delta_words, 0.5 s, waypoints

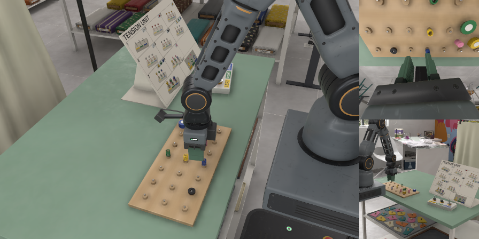R 22 605 606, 0 100 0, 19 0 98, 29. Base. Camera 701, -3 63 77, 100 4 0

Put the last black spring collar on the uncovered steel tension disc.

R left 19 down 40 near 77 tipaway 0 B500500500
